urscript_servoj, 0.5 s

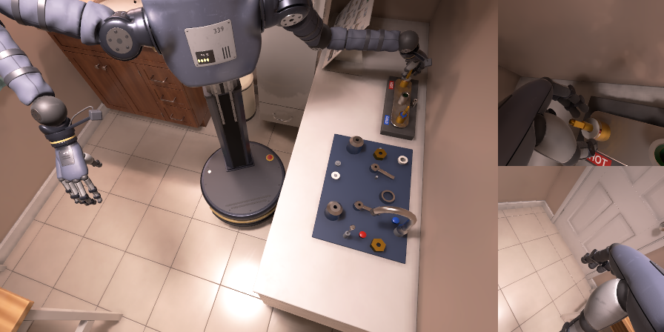R joints 22 123 -52 138 51 -23 61, 351 -409 323, 0 0 -100, 100 0 0, 96, tips 15 -12 123, 21 106 124, 4 106 125, -13 107 122, -28 104 102. L joints -30 28 69 78 12 -66 44, 36 784 106, -3 -1 -100, 24 -97 1, 38, tips 15 -20 125, 24 -74 126, 7 -74 125, -10 -40 66, -21 -40 59. Torso joints 833. Base. Camera 800 0 1011, -49 3 -87, 21 97 -8
servoj([0.3896, 2.1384, -0.9068, 2.4045, 0.8980, -0.3981, 1.0682]) # right
rq_move(0) # right
set_thumb([0.015, -0.012, 0.123]) # right
set_index([0.021, 0.106, 0.124]) # right
set_middle([0.004, 0.106, 0.125]) # right
set_ring([-0.013, 0.107, 0.122]) # right
set_little([-0.028, 0.104, 0.102]) # right
servoj([-0.5307, 0.4831, 1.2114, 1.3685, 0.2105, -1.1436, 0.7638]) # left
rq_move(153) # left
set_thumb([0.015, -0.020, 0.125]) # left
set_index([0.024, -0.074, 0.126]) # left
set_middle([0.007, -0.074, 0.125]) # left
set_ring([-0.010, -0.040, 0.066]) # left
set_little([-0.021, -0.040, 0.059]) # left
set_torso([0.833])
set_base([0.000, 0.000, 0.0000])

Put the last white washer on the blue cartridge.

servoj([-0.5942, 0.4452, 1.2440, 1.7479, 0.2518, -1.4346, 0.7884]) # left
rq_move(141) # left
set_thumb([0.015, -0.018, 0.125]) # left
set_index([0.024, -0.076, 0.126]) # left
set_middle([0.007, -0.076, 0.125]) # left
set_little([-0.022, -0.039, 0.060]) # left
set_base([0.000, 0.000, -0.0002])
